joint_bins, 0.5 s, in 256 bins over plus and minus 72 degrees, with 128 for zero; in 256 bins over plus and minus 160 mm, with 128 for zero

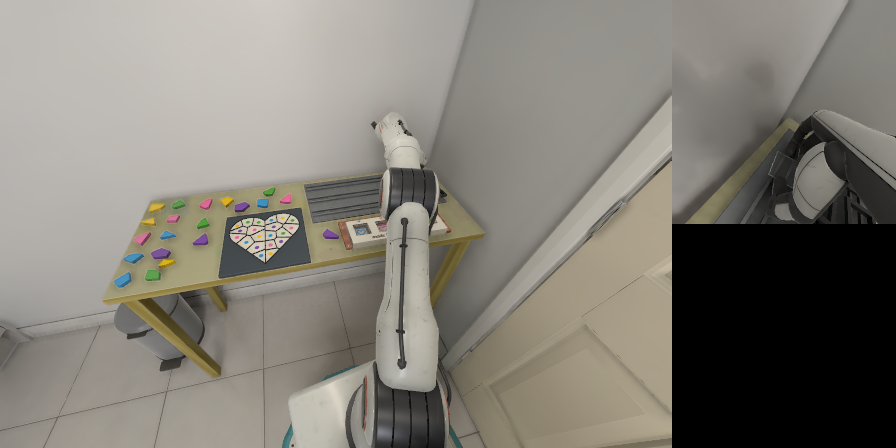R joints 26 51 51 -51 63 59, 776 -441 13, 18 1 -98, 9 -100 1, 24, tips 24 35 155, 24 99 156, 9 62 100, -14 57 89, -30 56 81. Torso joints 332. Base. Camera 19 127 603, 67 -25 -70, -34 -94 0

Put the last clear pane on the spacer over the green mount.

130 120 136 133 123 122 17 128 128 128 128 128 128 128 128 126 128 129 127 128 128 127 128 128 128 128
